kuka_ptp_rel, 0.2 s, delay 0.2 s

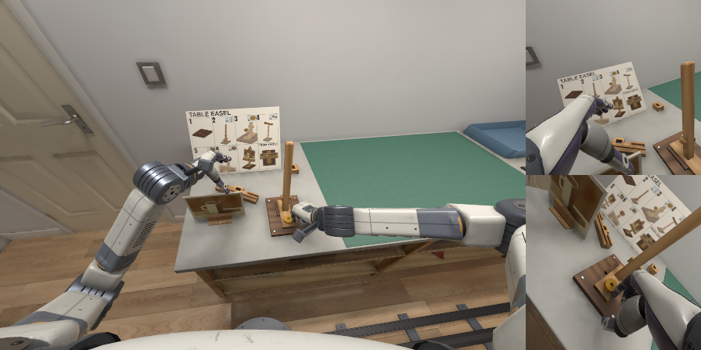R joints 70 51 -104 126 -154 56 -111, 437 -120 45, 0 0 -100, 89 46 0, 23, tips 15 19 124, 14 72 125, 6 43 74, -10 40 66, -22 39 59. L joints 21 31 -19 133 27 -78 54, 519 125 225, 27 -48 -84, -96 -10 -25, 96, tips 15 12 123, 21 -106 124, 4 -106 125, -13 -107 122, -28 -104 102. Torso joints 719. Base. Camera 131 1 629, 69 1 -72, 2 -100 0

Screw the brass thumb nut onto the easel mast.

R: PTP_REL {A1 -0.21, A2 -2.45, A3 0.50, A4 -1.28, A5 0.32, A6 0.96, A7 0.58}
R: GRIP(22.5)
R: SET_index({index_x 0.2, index_y 2.4, index_z -0.2})
L: PTP_REL {A1 0.25, A2 -0.21, A3 -0.28, A4 -0.18, A5 -0.21, A6 -0.15, A7 0.02}
